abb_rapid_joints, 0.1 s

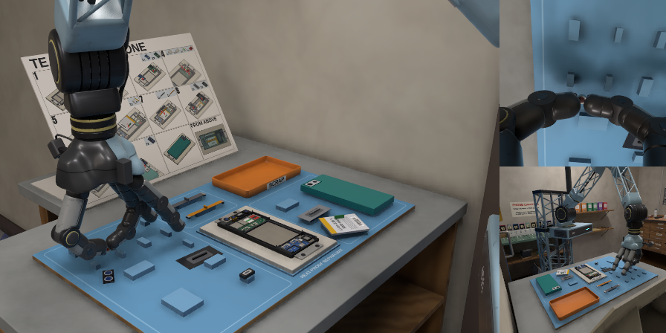R joints -7 41 -28 109 31 38 68, 669 -159 900, 0 1 -100, -32 -95 -1, 2, tips 0 -15 158, 30 111 168, 0 11 160, -30 114 166. Torso joints 527. Camera 226 430 1308, 33 -87 -37, -94 -35 0
MoveAbsJ [-6.8,40.9,-28.1,108.9,30.8,37.8,68.1], vmax, fine, tool0;
g_MoveTo 2.5;
Set_thumb [0.0,-14.6,158.2];
Set_index [30.3,111.3,167.9];
Set_middle [0.0,11.2,160.4];
Set_ring [-30.3,114.0,165.8];
Set_torso [526.8];

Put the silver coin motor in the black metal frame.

MoveAbsJ [-3.7,37.9,-27.1,113.4,29.4,35.5,61.0], vmax, fine, tool0;
g_MoveTo 0.0;
Set_thumb [0.0,-11.9,156.9];
Set_index [30.3,116.7,163.5];
Set_middle [0.0,7.7,158.1];
Set_ring [-30.3,114.0,165.9];
